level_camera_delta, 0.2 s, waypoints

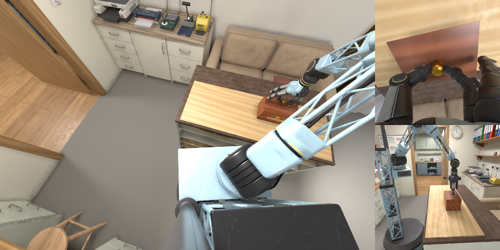R 650 786 549, 0 100 0, -85 0 53, 23, tips 0 -24 175, 30 101 173, 0 23 177, -30 101 173. Camera 952, 0 90 43, 100 0 0

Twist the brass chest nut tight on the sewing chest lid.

R499499499500556499486t500507498i500494503m500491497r500494503
